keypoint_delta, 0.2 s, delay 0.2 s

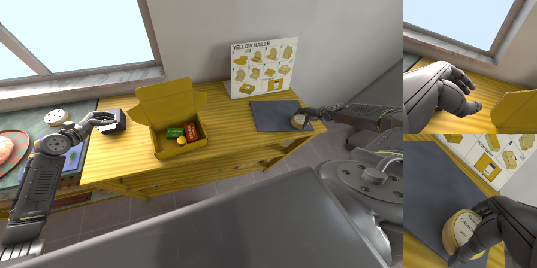R 541 589 454, 0 100 0, -9 0 100, 77, tips 13 -9 104, 17 82 106, 3 80 105, -10 77 102, -23 77 91. L -373 445 354, 75 47 46, 52 0 -85, 22, tips 13 -22 105, 18 -57 105, 3 -57 105, -11 -57 102, -23 -59 92. Base. Head -17 58. Camera 632, 0 85 53, 100 0 0

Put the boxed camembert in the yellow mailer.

R453442489505500517494499485t498513503i500495501m500492500r500499500l500500501 L500500499t500500500i500499500r500499500l500500500 B500500500 E499499
